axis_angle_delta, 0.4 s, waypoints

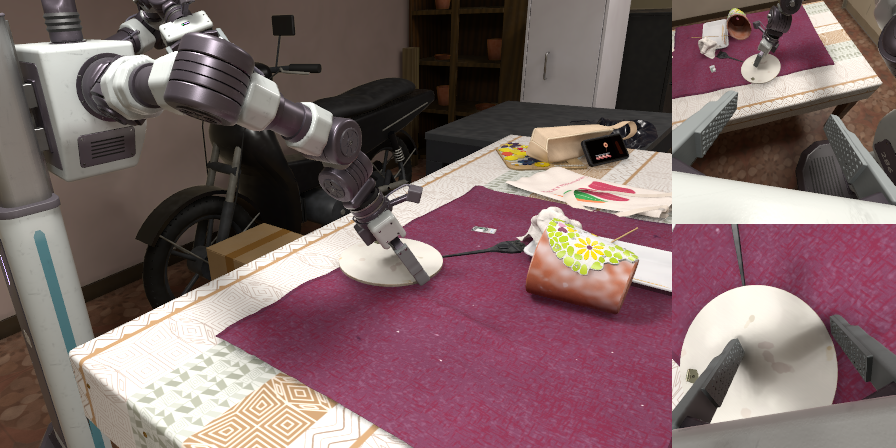R 378 -618 26, 48 -22 -85, -48 -87 -5, 103. L 300 -114 372, -7 -80 -59, -93 27 -26, 104. Camera -321 -1197 487, 61 69 -39, 73 -68 -5

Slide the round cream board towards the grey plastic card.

right position: 2.8 8.1 -0.4; rotation: 0.31 0.80 -0.51 2.3; gripper: 10.4
left position: 0.0 0.0 0.0; rotation: -0.73 -0.66 0.16 0.1
